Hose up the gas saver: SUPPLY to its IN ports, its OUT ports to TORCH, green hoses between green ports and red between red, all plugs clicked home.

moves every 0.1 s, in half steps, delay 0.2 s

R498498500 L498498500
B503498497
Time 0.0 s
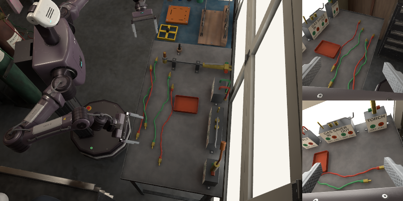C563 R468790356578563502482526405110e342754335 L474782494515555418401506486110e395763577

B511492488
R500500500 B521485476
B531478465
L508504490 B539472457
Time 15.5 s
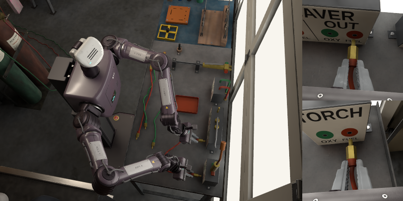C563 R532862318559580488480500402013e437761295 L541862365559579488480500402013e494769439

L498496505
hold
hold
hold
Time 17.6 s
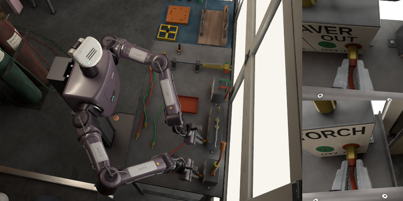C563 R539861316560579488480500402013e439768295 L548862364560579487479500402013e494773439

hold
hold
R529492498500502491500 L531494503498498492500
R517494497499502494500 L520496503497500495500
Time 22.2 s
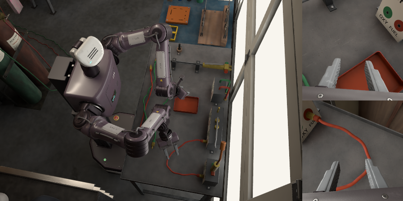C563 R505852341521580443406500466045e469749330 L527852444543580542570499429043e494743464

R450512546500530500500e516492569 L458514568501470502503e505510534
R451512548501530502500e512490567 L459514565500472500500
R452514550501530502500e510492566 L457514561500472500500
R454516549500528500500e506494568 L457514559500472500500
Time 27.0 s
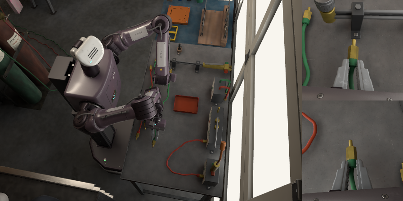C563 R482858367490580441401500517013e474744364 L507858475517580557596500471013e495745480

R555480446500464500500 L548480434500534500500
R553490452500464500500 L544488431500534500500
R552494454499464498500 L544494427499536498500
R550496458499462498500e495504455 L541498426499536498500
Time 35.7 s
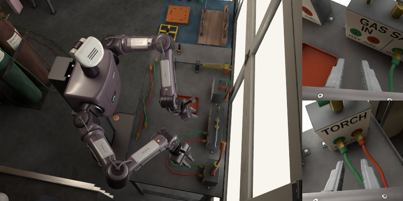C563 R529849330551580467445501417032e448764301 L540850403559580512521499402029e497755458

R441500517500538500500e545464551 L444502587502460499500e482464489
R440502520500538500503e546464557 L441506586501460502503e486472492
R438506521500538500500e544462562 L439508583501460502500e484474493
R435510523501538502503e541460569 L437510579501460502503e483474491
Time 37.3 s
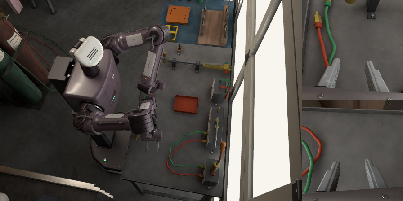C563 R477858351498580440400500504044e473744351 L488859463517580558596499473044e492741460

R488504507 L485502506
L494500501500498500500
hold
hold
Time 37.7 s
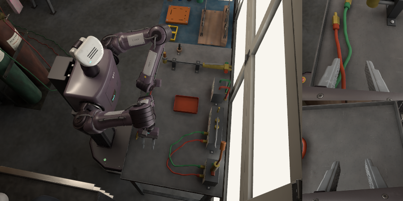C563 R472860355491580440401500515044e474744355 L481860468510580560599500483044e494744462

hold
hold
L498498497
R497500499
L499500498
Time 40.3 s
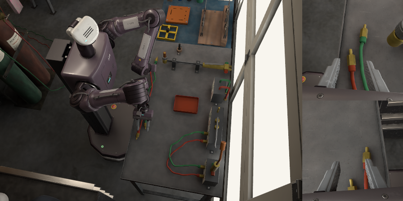C563 R464860382491580440401500515044e466744382 L474860495510580559599500483044e486744489

L496506498500498500487
L495514496500496500479
L495524496500494500500
L497534495500494500500
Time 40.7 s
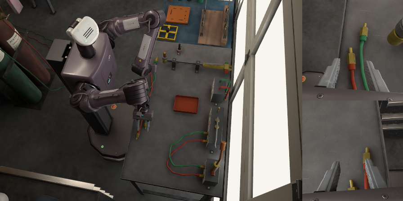C563 R464860382491580441401500515044e466744382 L474862494510580560599500484044e487744488

L496536498500496500500
L497530499
L498524501
L498516501
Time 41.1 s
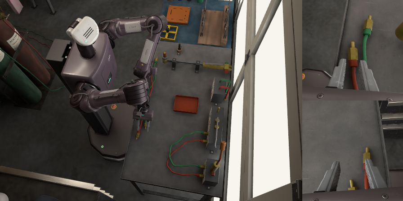C563 R464860382491580441401500515044e466744382 L474869493507580560599500488023e489751486

L497508499
hold
hold
L498500501499498498477
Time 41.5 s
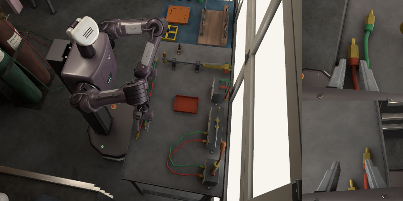C563 R464860382491580441401500515044e466744382 L473872493507580560599500487023e490754484

hold
L498500501500500500500
hold
hold
hold
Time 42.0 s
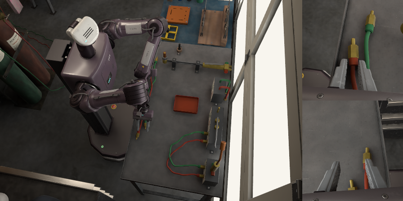C563 R464860382491580441401500515044e466744382 L473872493507580560599500488015e490754485

hold
hold
L500490500
L502476499
L512458498500506500500
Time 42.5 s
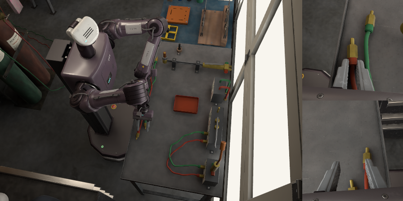C563 R464860382491580441401500515044e466744382 L473872493507580560599500488013e490754485

L527448494500514500500e483448510
L548466491500518500500e483458503
L562494488500520500500
L553522488502518499500
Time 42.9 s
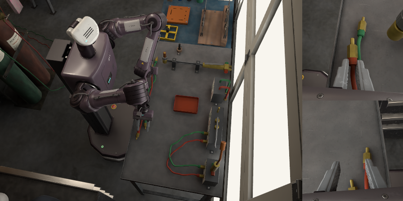C563 R464860382491580441401500515044e466744382 L477864492510580559599500483013e487747487

L533540493500514500500
L514540497500508500500
L502526499499502498515
L497512499
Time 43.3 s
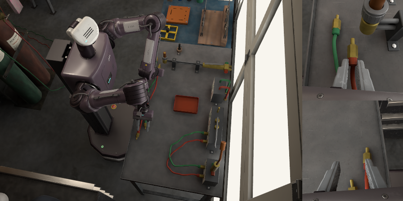C563 R464860382491580441401500515044e466744382 L488868490517580558595501470014e487748484

hold
hold
hold
hold
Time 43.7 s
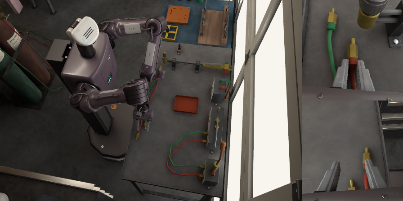C563 R464860382491580441401500515044e466744382 L489871490519580557595500469014e488751483

hold
hold
R498496501 L498490501
R498490501 L498476501
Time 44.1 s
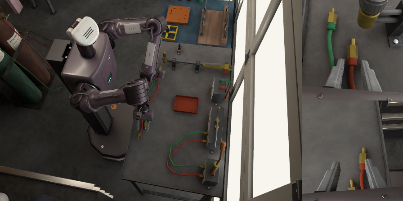C563 R464860382491580441401500515044e466744382 L489871490518580557595500469029e488751483

R497484499 L498456501
R495480503 L495442503
R486484520 L483442514
R478492538e501494534 L469454531500500500513e484458528
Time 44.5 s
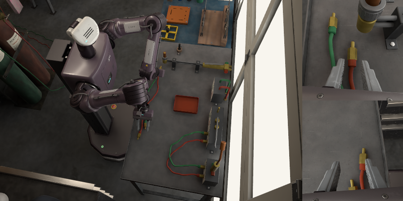C563 R464859382491580441401500515044e465743381 L489866490518580557595500469029e487747485

R485500550e504500548 L459476553500498500500e493478536
R498506552 L457498570500496500516e506504552
R516512548 L475512569500494500500e511516551
R528516541 L495518560e514528561
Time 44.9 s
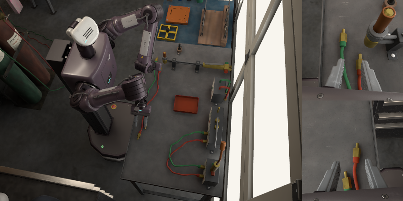C563 R461857389491580441401500515044e465741387 L483857497518580557595500470029e484738493

R528516528 L505514541e514534561
R518510515 L506508522501498502500e508528546
R506504503 L502502508e503514521
Le501506506
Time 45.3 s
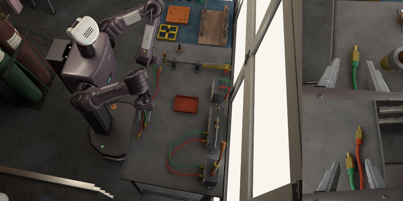C563 R466860398491580440401500515044e467745395 L481860510517580557596500472045e487743506

hold
hold
R499500489500498500482 L501504497500500500490
R497502474500494500469 L503512494500498500484
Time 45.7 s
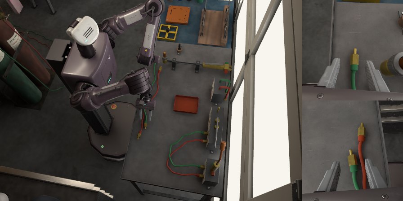C563 R467860399491580441401500515044e467746396 L481860511516580558596500473045e487745509

R494506457500492500500 L502520492
R494512448500490500500 L500524493501496497500
R494518448500490500500 L500526496e513530495
R494522457502492499500 L499524498500498500500e510532501
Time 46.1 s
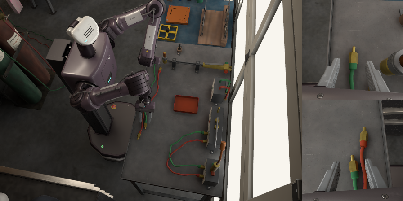C563 R467861394493580440401500511044e467745393 L482863511515580558597501474042e489747508

R496526472 L499522498e508526502
R496532484 L497520499e507524500
R498530492 L497516499
R498522497499500498512 L497512499
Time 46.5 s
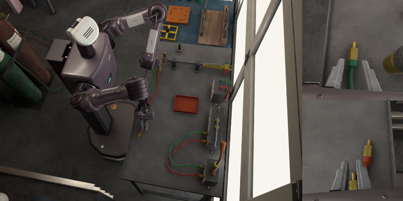C563 R466866385497580440400500506013e468747388 L482869510514580558597500476029e491754507

R497512499 L497506499
R496504500500500500500
hold
hold
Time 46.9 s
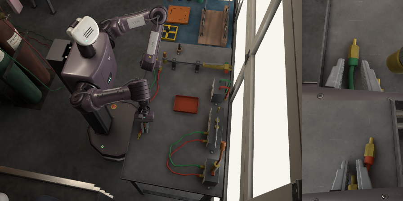C563 R466872384497580440400500506013e469752389 L482872510514580558597500476029e492757506

hold
R498498501
R500498509
R499500519
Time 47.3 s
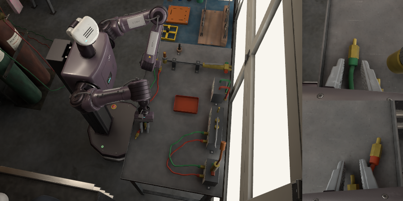C563 R466872384497580440400500506025e469752389 L482872510515580558597500476029e492757506

R499500526
R499500531
R500500532
R500500532e499502526
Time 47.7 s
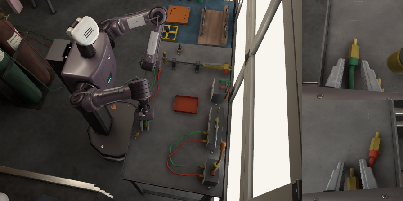C563 R466872387497580440400500506025e470753392 L482872510514580558597500476029e492757506

R500500532
R500498532
R500500528
R499500522
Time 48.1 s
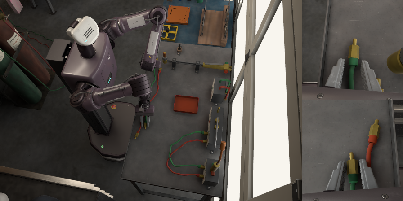C563 R466872395497580440400500506025e469754397 L482872510514580558597500476029e492757507

hold
R499500503
R497500499
R497500499500500500475 L499498498500500500471
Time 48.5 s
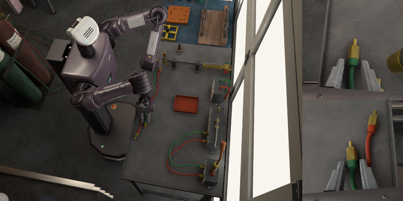C563 R467872400497580440400500506025e469755400 L482872510514580558597500476029e492757507

hold
hold
hold
hold
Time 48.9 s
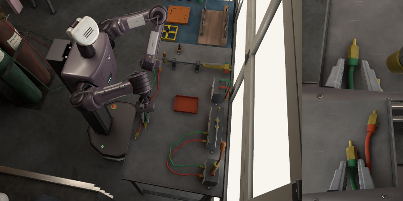C563 R467872400496580440400500506015e469755401 L483872510514580558597500476022e492757507

hold
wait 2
R499488498 L497488499
R499472498 L497472499
R496450498 L497448499
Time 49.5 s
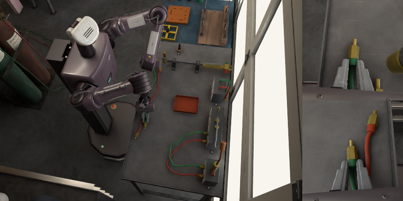C563 R467872400497580440400500506013e469755401 L483872510514580558597500476013e492757507

R496430498 L497428499
R499418498e474434483 L499418498e466420508
R502414496500498500500e459418496 L502414496502502499500e457414506
R510414494500492500500e453420495 L512414493502508499500e448414509
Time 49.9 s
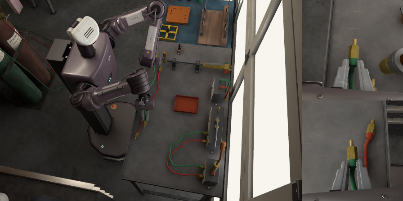C563 R467862400497580440400500506013e467747397 L483862510515580558597500476013e488748511

R521416493500486500500e453430490 L525416491500514500500e440416509
R540420489500478500500e444428502 L541420483500522500500e442430512
R555428487500472500500e443436505 L554428478500530500500e451452519
R563440489500468500500e455456498 L565440472500536500500e462468515
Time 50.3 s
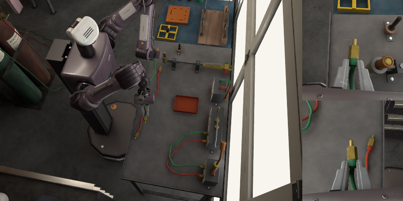C563 R470843399501580440400500499013e457730395 L486843509518580557595500470013e477729513

R568454491500464500500e472474491 L569452468502538499500e473478509
R569468493499464498500e488490484 L570468462502538499500e486490503
R570480494499464498500e497498486 L570480458500538500500
R571490496500464500500e500500493 L567488457500538500500e510510506
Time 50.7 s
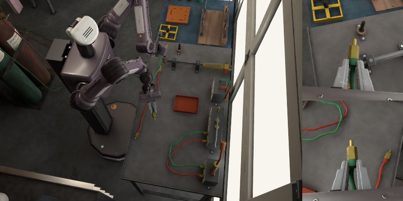C563 R483830397515580442403500475013e447719394 L500830503532580551585500447013e467720516

R572496501500464500500e502500496 L567494455499538498500
R569498504499464498500e509508488 L566500453499538498500
R570498506499464498500e518516471 L565498452500538500500e519522505
R570500506502464499500 L564496447500538500500e528536521
